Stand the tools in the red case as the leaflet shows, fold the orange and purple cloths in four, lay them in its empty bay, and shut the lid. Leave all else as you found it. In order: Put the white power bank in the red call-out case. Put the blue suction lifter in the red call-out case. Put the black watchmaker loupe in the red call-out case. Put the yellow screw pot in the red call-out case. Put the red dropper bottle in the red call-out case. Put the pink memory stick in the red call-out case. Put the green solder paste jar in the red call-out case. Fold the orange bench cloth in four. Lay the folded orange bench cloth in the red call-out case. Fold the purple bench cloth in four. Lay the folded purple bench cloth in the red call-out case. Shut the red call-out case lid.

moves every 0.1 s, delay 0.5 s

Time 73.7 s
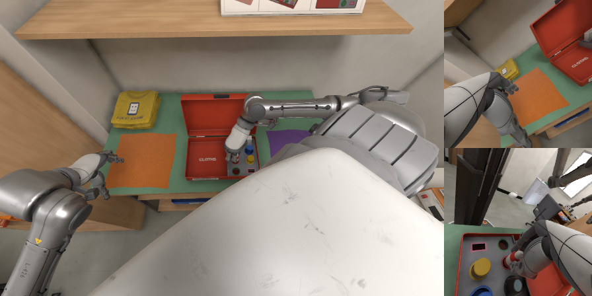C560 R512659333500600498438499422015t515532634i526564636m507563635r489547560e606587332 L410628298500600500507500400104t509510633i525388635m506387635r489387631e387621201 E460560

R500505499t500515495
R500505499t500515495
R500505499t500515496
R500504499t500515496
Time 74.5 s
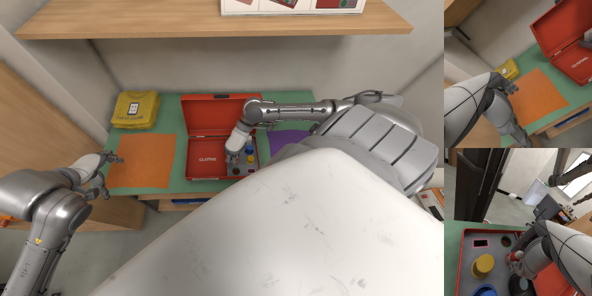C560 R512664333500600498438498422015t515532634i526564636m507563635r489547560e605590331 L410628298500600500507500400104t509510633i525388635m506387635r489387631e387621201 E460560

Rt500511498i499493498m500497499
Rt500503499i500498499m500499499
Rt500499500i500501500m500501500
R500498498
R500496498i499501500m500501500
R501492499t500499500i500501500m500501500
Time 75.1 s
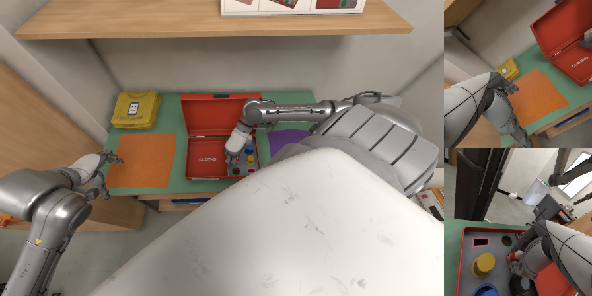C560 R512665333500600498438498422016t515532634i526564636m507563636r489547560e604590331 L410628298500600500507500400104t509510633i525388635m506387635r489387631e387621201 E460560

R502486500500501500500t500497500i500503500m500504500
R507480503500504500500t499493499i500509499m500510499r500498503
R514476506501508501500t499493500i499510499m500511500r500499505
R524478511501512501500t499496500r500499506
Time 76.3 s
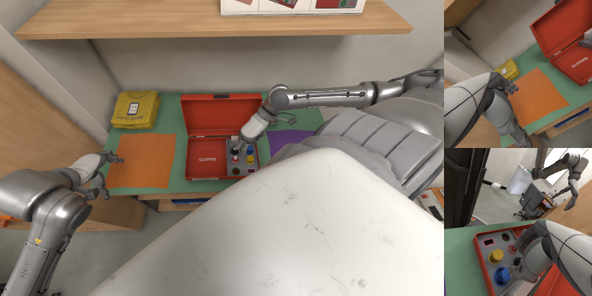C560 R529651343496600501416497445036t514524634i526577635m507576636r489544570e621565323 L410628298500600500507500400104t509510633i525388635m506387635r489387631e387621200 E460560

R529496524503518499500
R528496526504518498500
R526496527504518498500
R522496527503518498500
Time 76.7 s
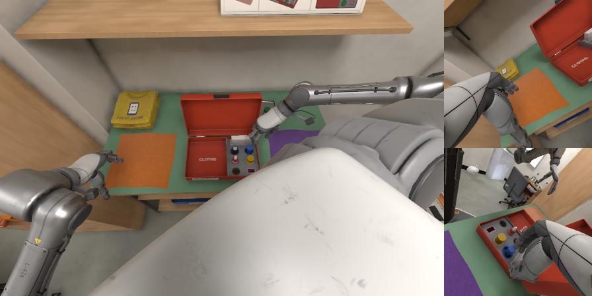C560 R543649352496600506405498470035t514525634i526577635m507576636r489543571e628557312 L410628298500600500507500400104t509510633i525388635m506387635r489387631e387621201 E460560

R519497527503518498500e501497498
R515499528503518499500
R510500528504518499500
R504501528504518499500
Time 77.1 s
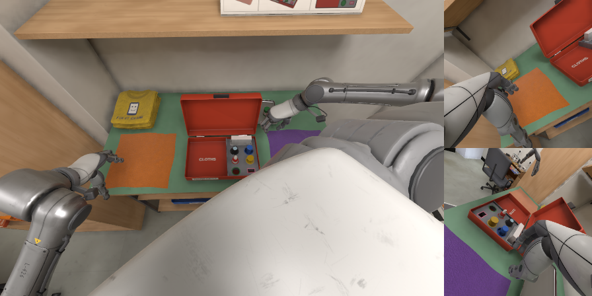C560 R555647364500599511400500497035t514525634i526577635m507576636r489543571e632555305 L410628298500600500507500400104t509510633i525388635m506387635r489387631e387621201 E460560

R499503528504518499500
R496505527504518499500
R494507524504516500500
R494511518503512500500
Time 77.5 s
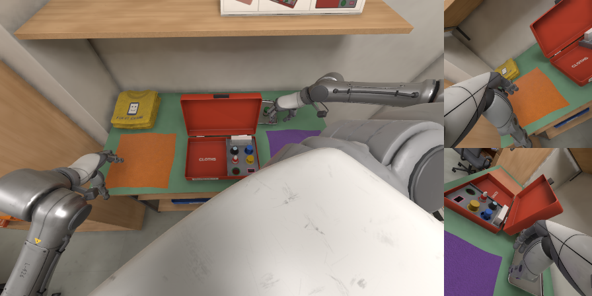C560 R563647377505599514403502524035t514525634i526577635m507576636r489543571e632556304 L410628298500600500507500400104t509510633i525388635m506387635r489387631e387621201 E460560

R495512512502508499500
R496507505
R498502500501501500500
hold
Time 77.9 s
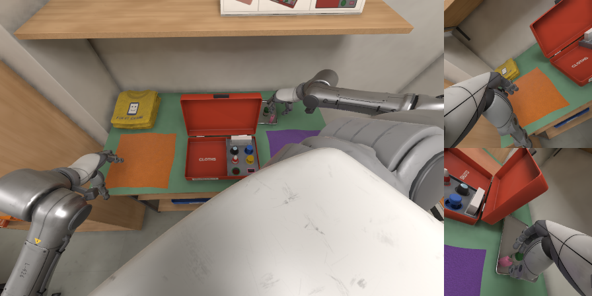C560 R562649389510598516413501549035t514525634i526577635m507576636r489543571e629571303 L410628298500600500507500400104t509510633i525388635m506387635r489387631e387621201 E460560

hold
R500488498
R500478499
R499475499
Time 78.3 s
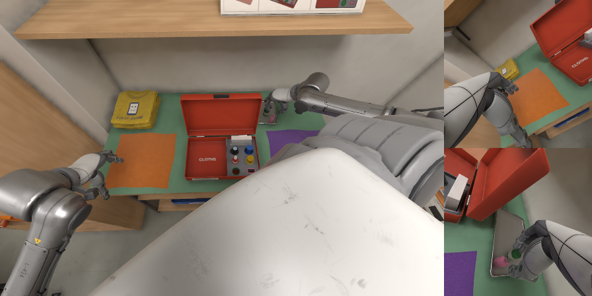C560 R561653393512598517416501555035t514525634i526577635m507576636r489543571e626579303 L410628298500600500507500400104t509510633i525388635m506387635r489387631e387621200 E460560

R499478499
R500487498
hold
hold
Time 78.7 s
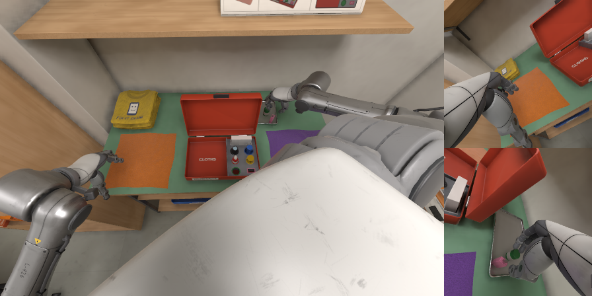C560 R561648393512598517416500555035t514525634i526577635m507576636r489543571e627576303 L410628298500600500507500400104t509510633i525388635m506387635r489387631e387621200 E460560

hold
Rt500499501i500501501m500499499
Rt498492502i498510502m499490494
Rt497480502i496523502m498479477
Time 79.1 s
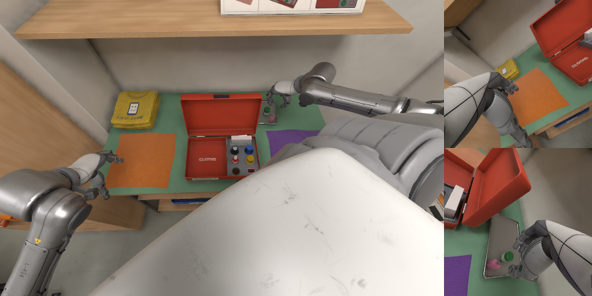C560 R561643393512598517416500555035t514525634i526577635m507576636r489543571e629572304 L410628298500600500507500400104t509510633i525388635m506387635r489387631e387621201 E460560

Rt495471499i495530499m499473458
Rt496474497i494524497m501483456
Ri494513497m501495474
Rm501498490
Rm500499495
Rt500499500
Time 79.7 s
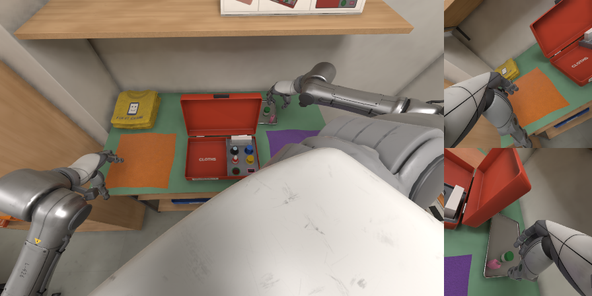C560 R561643393512598517416500555044t513516636i524588638m505565627r489543571e628572304 L410628298500600500507500400104t509510633i525388635m506387635r489387631e387621201 E460560

R499499499t501504500i500494501
R490501501499497501500t501507501i500490502
R479503502497493502500t502510500i500488501
R469505504495489502500t502510500i500489500e488493532
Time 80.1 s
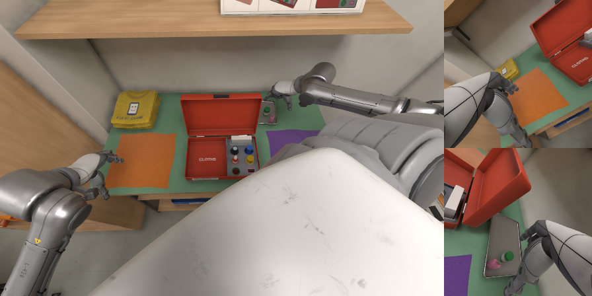C560 R561643393512598517416500555072t509491633i517612634m507547584r489543571e628572304 L410628298500600500507500400104t509510633i525388635m506387635r489387631e387621201 E460560

R465507506494486502500t502510500i500490500e483492539
R467507506493485503500t502510500i500490500e481491539
R472506504493485503500t502511500i500490500e480495535
R480504502493484502500t502511500i500490500e481500529
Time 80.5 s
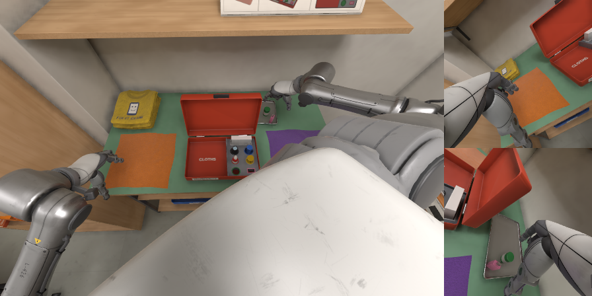C560 R558644393510598516415500552064t510496634i516604636m506547581r489543571e627572308 L410628298500600500507500400104t509510633i525388635m506387635r489387631e387621201 E460560

R487503501493484502500t501504500i500496500
R497502501492485502500t501503500i500497500
R507502500492485501500
R521500497493484501500
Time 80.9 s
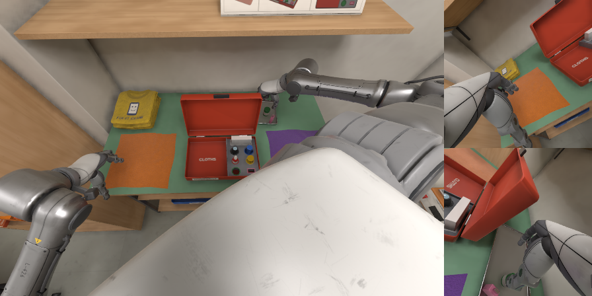C560 R544648396505600508406502534044t512509634i516591636m506547581r489543571e620569324 L410629298500600500507500400104t509510633i525388635m506387635r489387631e387621200 E460560

R533499495492484501500t501502501
R538500494492486500500t500501500i500497499
R537502494493487500500t500505500i500492499m500500498r500501499
R530505495495489499500t500501500i499500500m501500500r500500501
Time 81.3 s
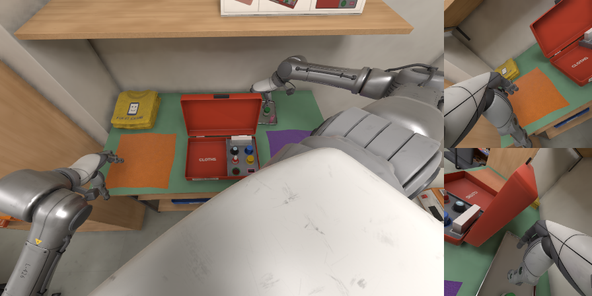C560 R540650396501600498401502510033t513516634i516584636m506547581r489543571e613572331 L410629298500600500507500400104t509510633i525388635m506387635r489387631e387621200 E460560

R521508497496492499500r500500501
R511506498
R504502498i500501500
hold
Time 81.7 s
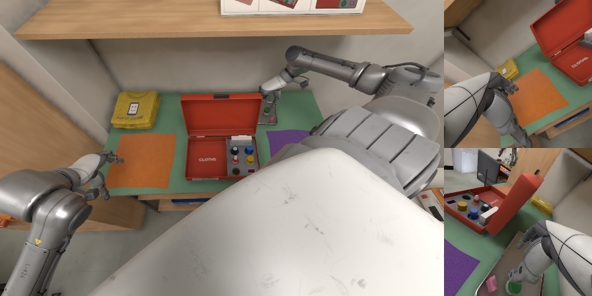C560 R553650394501599487401500488030t513518634i517582635m506547580r489543571e611573333 L410628298500600500507500400104t509510633i525388635m506387635r489387631e387621200 E460560

R501499498500500499500m499500500
R500498498
R500489499
R500479499
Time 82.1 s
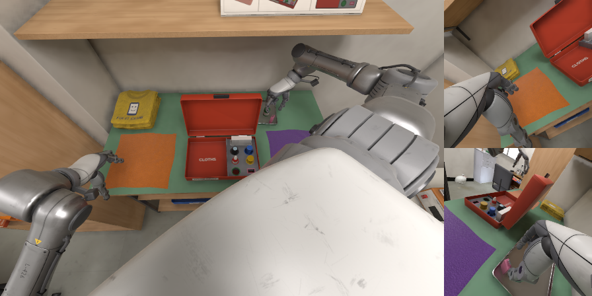C560 R561653394502599483402499478029t513519634i516582635m507547580r489543572e610575334 L410629298500600500507500400104t509510633i525388635m506387635r489387631e387621200 E460560

R500476498
R500478498
R500486498
hold
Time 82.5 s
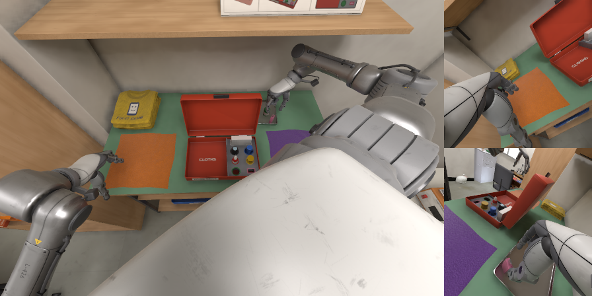C560 R561652393503598483402500478029t513519634i516582635m506547580r489543572e610573334 L410629298500600500507500400104t509510633i525388635m506387635r489387631e387621200 E460560

hold
hold
hold
Rt500498500i501504501m500500503
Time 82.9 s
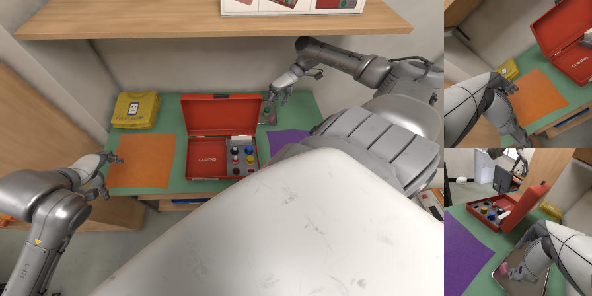C560 R561643394504599483402500478029t513519634i516582635m506547580r489543572e612568334 L410629298500600500507500400104t509510633i525388635m506387635r489387631e387621200 E460560

Rt498489501i502511502m499504521
Rt497481501i505522501m499527545
Rt497480500i506521499m499552548
Rt498486499m501559531
